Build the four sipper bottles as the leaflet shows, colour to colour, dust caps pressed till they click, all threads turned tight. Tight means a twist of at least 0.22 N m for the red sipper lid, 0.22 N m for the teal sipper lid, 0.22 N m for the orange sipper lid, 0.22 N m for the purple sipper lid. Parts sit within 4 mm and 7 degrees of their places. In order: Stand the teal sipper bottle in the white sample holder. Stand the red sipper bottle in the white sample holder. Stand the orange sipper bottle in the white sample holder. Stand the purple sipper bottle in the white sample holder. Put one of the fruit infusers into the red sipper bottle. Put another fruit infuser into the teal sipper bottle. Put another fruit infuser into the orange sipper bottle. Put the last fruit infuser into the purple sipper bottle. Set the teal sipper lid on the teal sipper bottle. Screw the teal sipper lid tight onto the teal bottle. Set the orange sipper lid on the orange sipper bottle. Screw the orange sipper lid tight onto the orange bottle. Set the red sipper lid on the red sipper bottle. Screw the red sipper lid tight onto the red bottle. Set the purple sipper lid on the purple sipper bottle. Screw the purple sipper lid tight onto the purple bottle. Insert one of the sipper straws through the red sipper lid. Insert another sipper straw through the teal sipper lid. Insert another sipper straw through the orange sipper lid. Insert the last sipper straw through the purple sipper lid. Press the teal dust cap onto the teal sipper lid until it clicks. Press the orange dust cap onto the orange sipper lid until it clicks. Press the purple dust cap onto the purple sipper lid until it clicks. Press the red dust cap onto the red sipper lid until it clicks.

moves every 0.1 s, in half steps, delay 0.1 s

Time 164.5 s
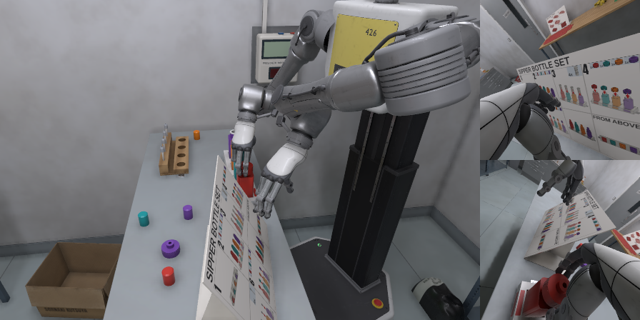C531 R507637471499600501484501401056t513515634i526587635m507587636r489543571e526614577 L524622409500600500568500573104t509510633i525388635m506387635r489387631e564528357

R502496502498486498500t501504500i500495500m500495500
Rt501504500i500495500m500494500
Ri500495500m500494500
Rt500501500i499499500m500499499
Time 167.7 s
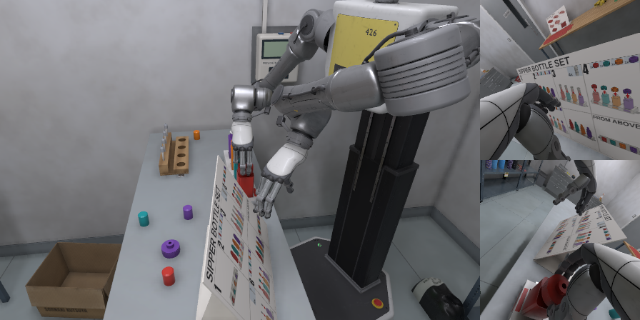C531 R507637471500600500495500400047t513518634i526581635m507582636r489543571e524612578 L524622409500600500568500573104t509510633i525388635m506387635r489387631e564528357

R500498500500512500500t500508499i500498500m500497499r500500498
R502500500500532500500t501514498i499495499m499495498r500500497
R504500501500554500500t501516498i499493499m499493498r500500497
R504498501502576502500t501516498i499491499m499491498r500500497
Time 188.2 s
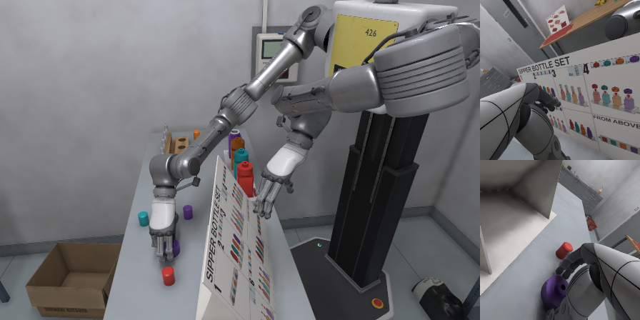C531 R452669411500600500495500400058t513514634i526588635m507588635r489543571e502596504 L524622408500600500568500573104t509510633i525388635m506387635r489387631e564528357

Rt501504500i500495500m500495500
Rt501504500i500495500m500495500
R502498502t501504500i500495500m500495500
Rt501504500i500495500m500495500
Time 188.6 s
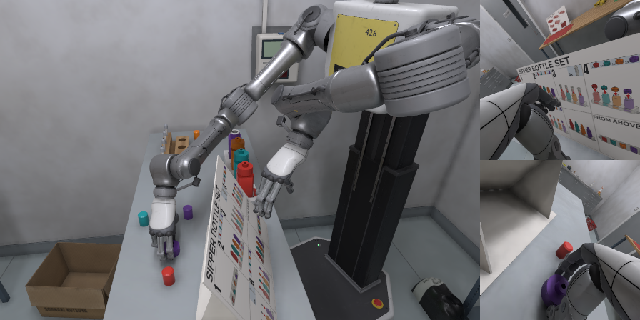C531 R452669411499600500495500400048t513518634i526582635m507582636r489543571e502596504 L524622409500600500568500573104t509510633i525388635m506387635r489387631e564528357

Rt500499500i500495500m500499500
Rt500503500i500499500m500498500
R504492503t501511498i499497499m500496498r500500498
R504472503t502519497i499494499m500492498r500500497
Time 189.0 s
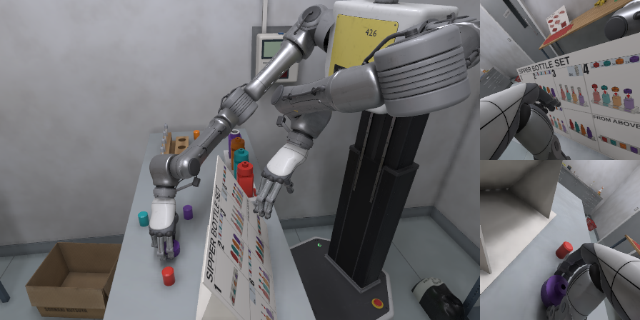C531 R452669411499600500495500400046t513518634i526580636m507581636r489543571e502596504 L524622408500600500568500573104t509510633i525388635m506387635r489387631e564528357

R502450502t501518497i499493499r500500497
R501440504t501517497i499490498m499490497r500500497
R504446503t501517497r500500497
R502468502t501517497r500500497
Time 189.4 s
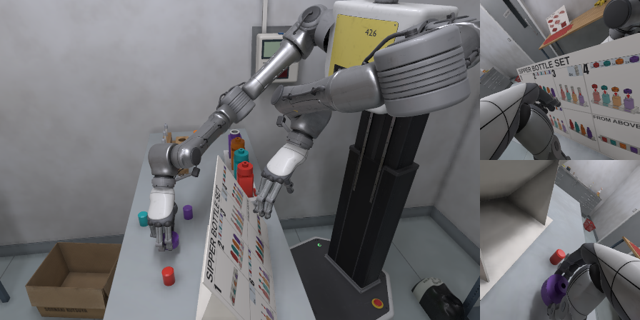C531 R452658412499600500495500400044t514520634i525580635m506580635r489543567e500596509 L524622409500600500568500573104t509510633i525388635m506387635r489387631e564528357

R502488500t501517497m500491498r500500497
R502496502t501518497r500501497
Rt501518497r500501497
Rt501518497r500501497 L504498503500498500500
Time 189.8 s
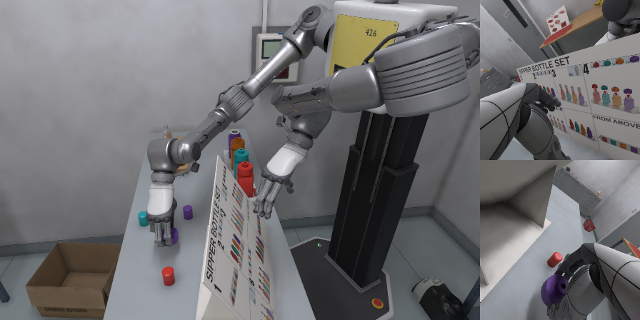C531 R452657411499600500495500400044t514520634i525580635m507580635r489544563e499596509 L524622408500600500568500573104t509510633i525388635m506387635r489387631e564528357

Rt501518497r500501498 L517498509500482500500
Rt501518497 L529498518500464500500
Rt501518497r500502499 L535500521500446500500
Rt500518497 L538500523500432500500e458536539
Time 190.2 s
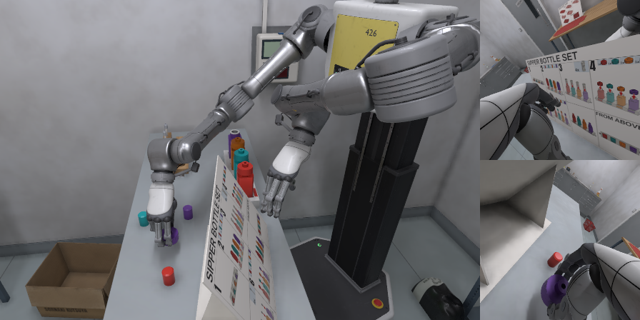C531 R452657411499600500495500400044t513520634i525580635m507580635r489546561e499596509 L529622411500600501548499588104t509510633i525388635m506387635r489387631e560533360

Rt500518497 L542500524498424498500e444504549
Rt500518497 L540498524498426498500e445480557
Rt500518497 L535498521498440500500e459478543
Rt500518497i499492499e502492490 L531498518498458498500e475484528
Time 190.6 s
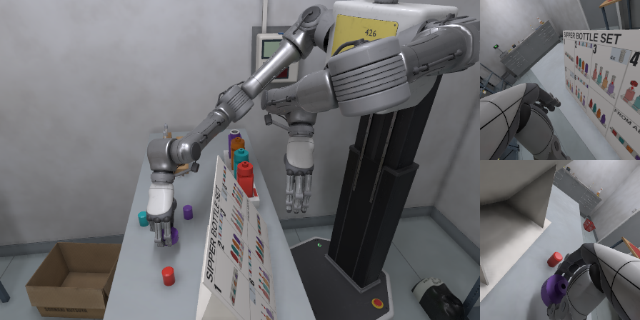C531 R451657412499600500495500400044t513519634i525580635m507580635r489547560e499595509 L537622416499600500498500600104t509510633i525388635m506387635r489387631e549532370

Rt500518497 L521498510500478498500e490490512
Rt500518497
Rt500518497
Rt500518497
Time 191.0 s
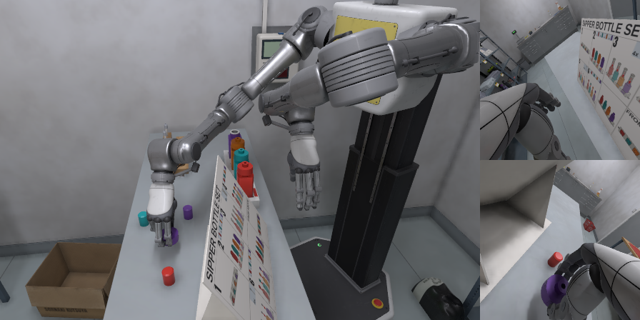C531 R452657411499600500495500400044t514520634i525580635m507580635r489547560e499596509 L539622417500600500488500599104t509510633i525388635m506387635r489387631e548530372

Rt500518497
Rt500518497
Rt500518497 L501500504
Rt500518497
Rt500518497
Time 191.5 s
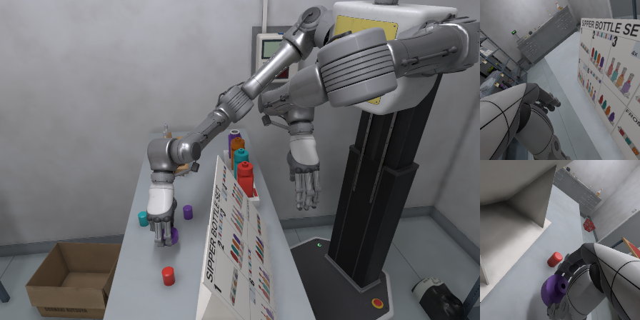C531 R451657412499600500495500400044t514520634i525580635m507580635r489547560e499596509 L539622417500600500488500599104t509510633i525388635m506387635r489387631e547531373

Rt499518497 L502498502
Rt499518497
Rt499518497
Rt499518497 B501503497
Rt499518496 B503512485
Rt499518496 B506525468
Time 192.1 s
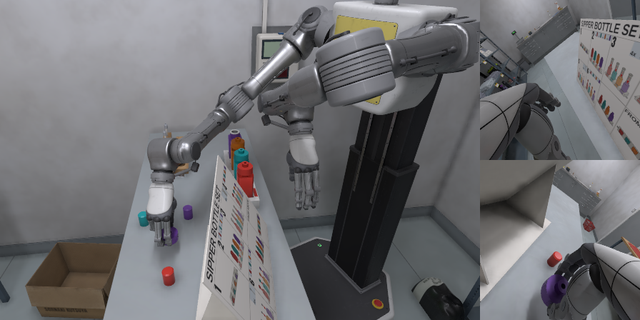C531 R450656413499600500493500400044t513520634i525580635m507580635r489547560e500596509 L538622417500600500490500599104t509510633i525388635m506387635r489387631e545531372

Rt499518496 B509538452
Rt499517497 B511547442
R505498494500500500500t499517497 B513551436
Rt499517497 B513550437
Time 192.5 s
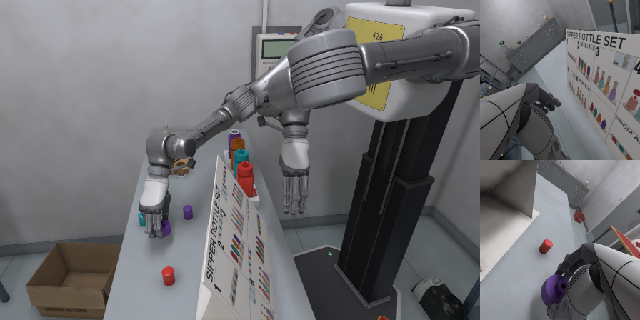C531 R443656421499600500477500403044t514520634i525580635m507580635r489547560e508596509 L530622411500600500507500600104t509510633i525388635m506387635r489387631e530531366

Rt499517497 B511546443
Rt499517497 B509537454
Rt498517497 B506524469
Rt498517497 B502510487
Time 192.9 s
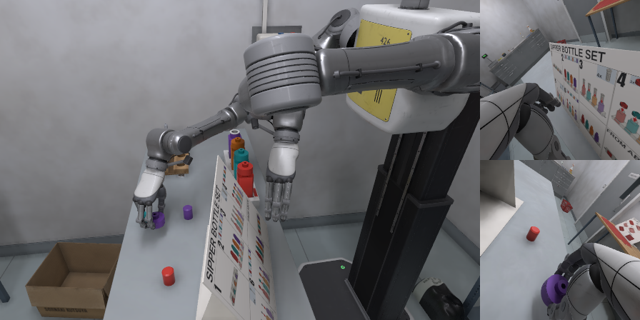C531 R438657430500600500463500407044t514520634i525580635m507580635r489547560e514596508 L522623407500600501521499598104t509510633i525388635m506387635r489387631e516531363

Rt498517496i500491498
Rt498517496m500492498
Rt498518497
Rt498518497
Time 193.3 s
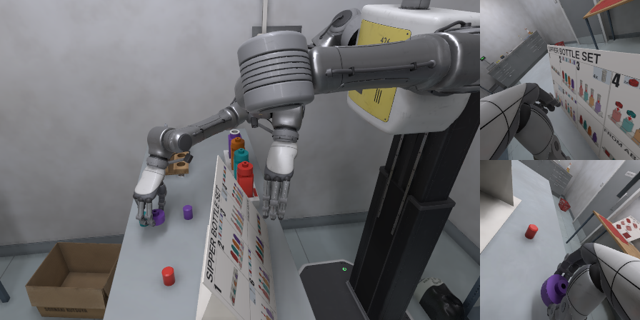C531 R438656431499600500463500407044t514519634i526580635m507580635r489547560e514596508 L522622408500600500521500598104t509510633i525388635m506387635r489387631e515531363

Rt498518497
Rt498518497
Rt498518497
Rt498518497
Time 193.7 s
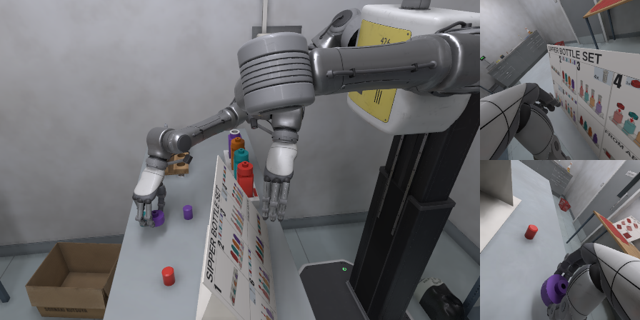C531 R438657430500600500463500407044t513519634i526580635m507580635r489547560e514596508 L522622407500600500521500598104t509510633i525388635m506387635r489387631e516531363

Rt498518497
R505496505t498518496
R516490524500496500500t498518496
R529482548500492500500t498518496
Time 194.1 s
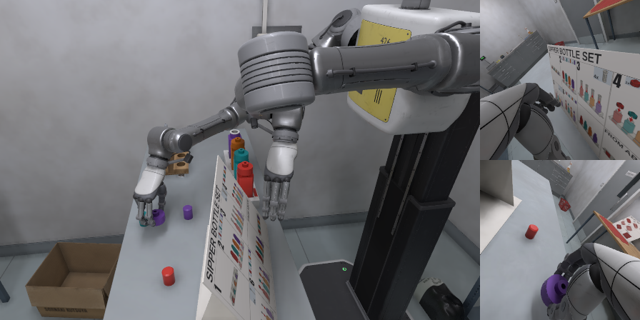C531 R439656433499600500464500407044t514520634i526580635m507580635r489547560e515597511 L522622407500600500521500598104t509510633i525388635m506387635r489387631e516531363

R543474574500486500500t498518497
R553468595500480500500t498518497
R558466603500476498500t498518497
R558464603500474498500t498518497
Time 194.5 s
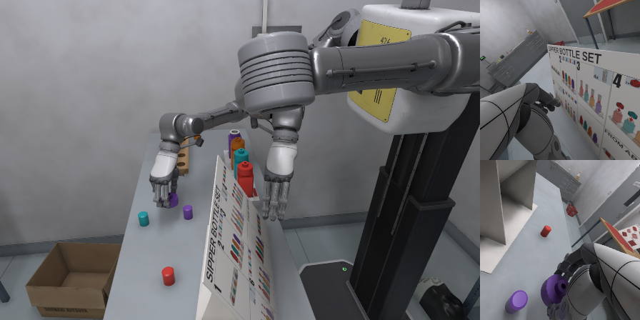C531 R449650452498600500477500403044t513520634i526580635m507580635r489547560e520600533 L522622408500600500521500598104t509510633i525388635m506387635r489387631e516531363

R557464601500470498500t498518497
R558466603500468498500t498518497i498492499
R558466603500468498500t498518496m500492498
R560466602501466496500t498518496
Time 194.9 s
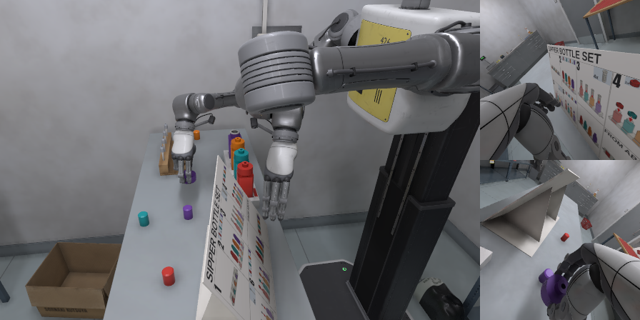C531 R461642474497600499499499400044t513520634i526580635m507580635r489547560e527597555 L522622408500600500521500598104t509510633i525388635m506387635r489387631e516531363

R560466602501464496500t498518496
R557464601502464498500t498517497
R557464601502466498500t498517497
R558464603500466498500t498517497
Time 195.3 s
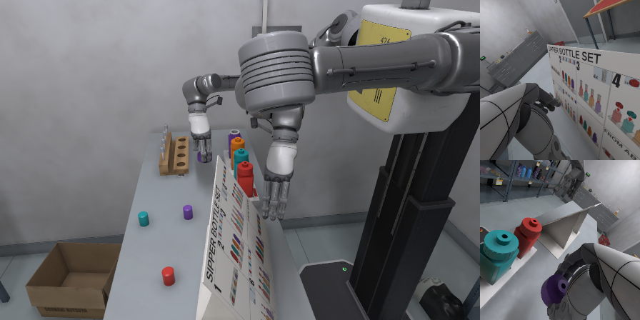C531 R474635496497600500525500403044t514520634i525580635m507580635r489547560e535588573 L522622408500600500521500598104t509510633i525388635m506387635r489387631e516531363

R557464601499466496500t498517497
R559466600501468496500t498517496i499491498
R557466601502470498500t498517496
R557466601502472498500t498518497
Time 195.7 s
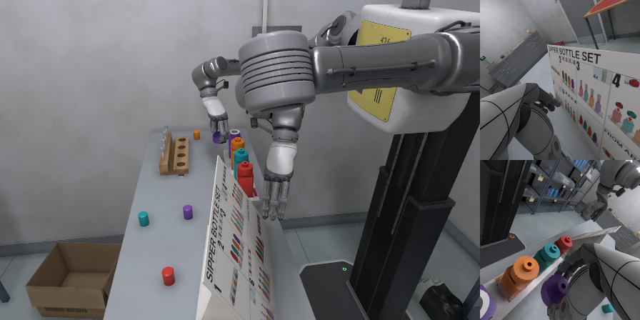C531 R486628519497600499547500412044t514520634i525580635m507580635r489547560e544578587 L522622408500600500521500598104t509510633i525388635m506387635r489387631e516531363

R559476600502474498500t498518497
R557494595502478498500t498518497
R538520567500484498500t498518497
R521538533500490498500t498518497
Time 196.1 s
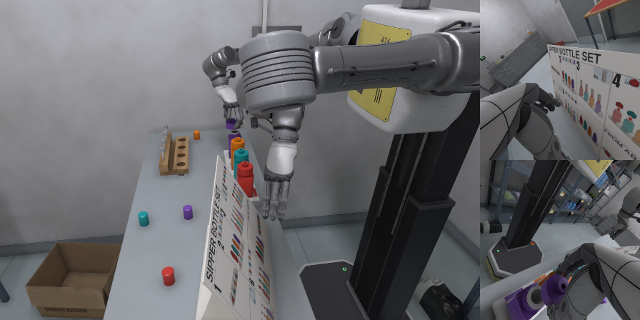C531 R496627538497600498561500420044t514520634i525580635m507580635r489547560e555569597 L522622408500600500521500598104t509510633i525388635m506387635r489387631e516531362

R510528511t498518497
Rt498518497
Rt497518496
R504498499502500500500t497518496
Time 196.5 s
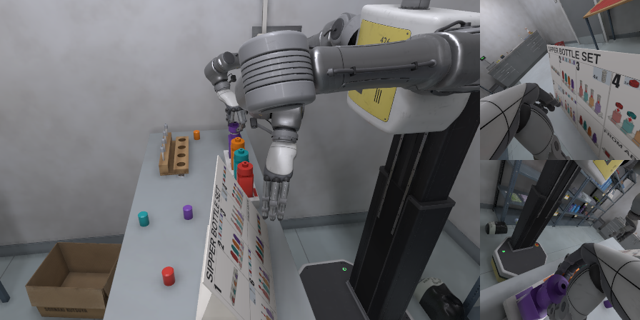C531 R497631539498600498562500422044t513520634i525580635m507580635r489547560e556571597 L522622408500600500521500598104t509510633i525388635m506387635r489387631e516531362

Rt497518496
R502500500500500502500t497518497
R500504500t497518497
R502508498t497518497
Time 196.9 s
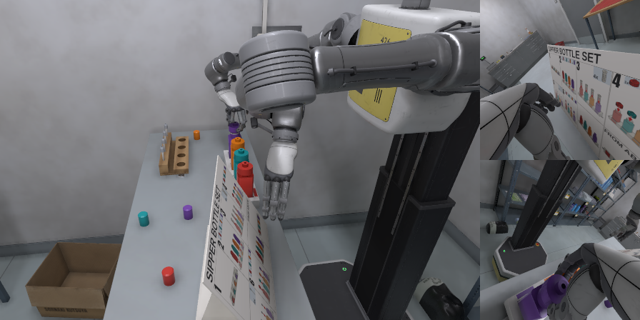C531 R497632540498600499562501422044t513520634i525580635m507580635r489547560e556571597 L522622408500600500521500598104t509510633i525388635m506387635r489387631e516531362

R504514497t497518496
R504520499t497518496
R502522500t497518497
R502516498t497518496
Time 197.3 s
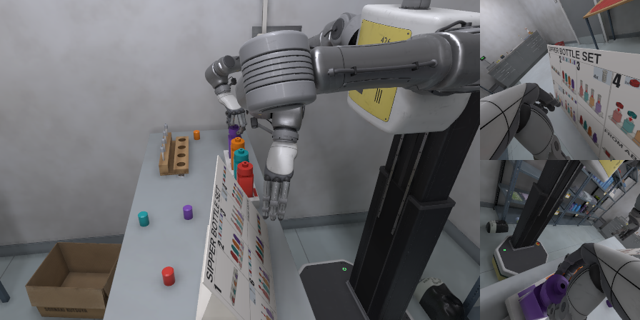C531 R497636540498600499562501422044t514520634i525580635m507580635r489547560e556573596 L522622408500600500521500598104t509510633i525388635m506387635r489387631e516531362

Rt497518496
Rt497518497
Rt497517497
R502500500500502500500t497517497
R502500500502522498500t497517497
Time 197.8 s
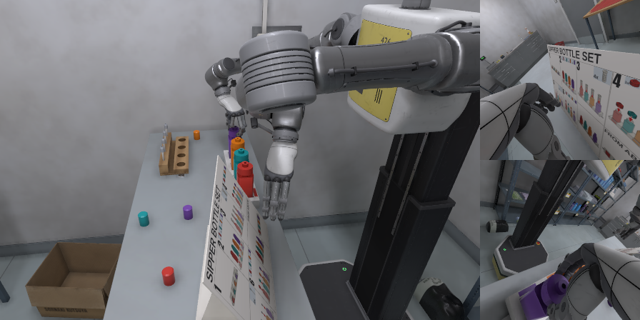C531 R497636540498600499562501421044t514520634i525580635m507580635r489547560e556574596 L522622408500600500521500598104t509510633i525388635m506387635r489387631e516531363

R502498500503546495500t497517497i500492499
R504498499501572496500t497516497
R504500499500594500500t497516497
R504500501500602502500t497516497m500492498
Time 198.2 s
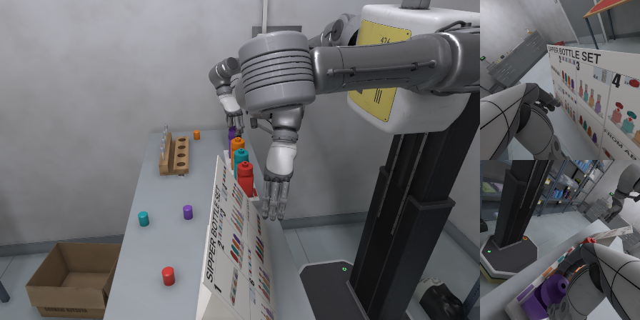C531 R497636540501600501525501403044t514520634i526580635m507580635r489547560e567571600 L522622408500600500521500598104t509510633i525388635m506387635r489387631e516531363

R506500501498604502500t497516497e590498521
R504500499498606502500t497516497
R504500497501604504500t497516497e588550491
R504500497501604504500t497516497e587598463
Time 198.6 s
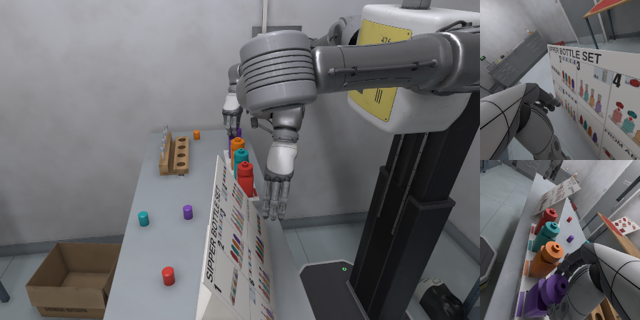C531 R497636540502600501449501414044t514520634i527580635m508580635r489547560e586575603 L522622408500600500521500598104t509510633i525388635m506387635r489387631e516531362

R504500497501604504500t497516497i498492499
R504500497503604504500t497516497e555642409
R502500498502606502500t497516497
R502500498502606502500t497516497
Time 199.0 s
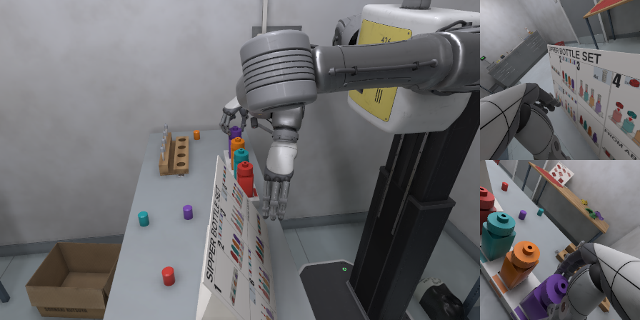C531 R497636540501600500403501475044t514520634i526580635m507580636r489547560e598603585 L522622408500600500521500598104t509510633i525388635m506387635r489387631e516531362

R502500498502602502500t498512498i499494499m500494499
R502500498502584502500t499504500i500498500m500498500
R504498497504560499500t500499500i500501500m500501500
R504498497504530499500
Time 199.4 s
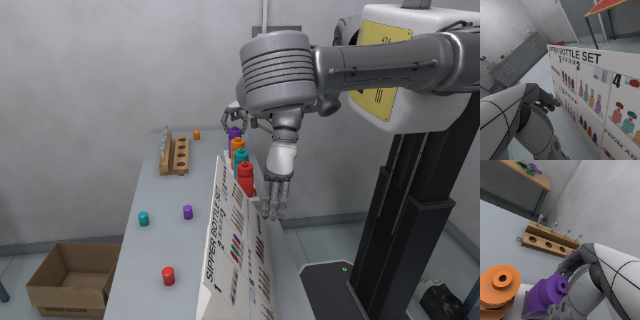C531 R497636540499600499409500541046t513519634i526580635m508581636r489547560e594620564 L522622408500600500521500598104t509510633i525388635m506387635r489387631e516531363

R502498500502504500500i500501500m500501500
R502498502502480500500t500499500i500501500m500501500
R502498500502458500500t500497500i500503500m500503500
R502498500500430500500t499493500i500507500m500507500r500499503
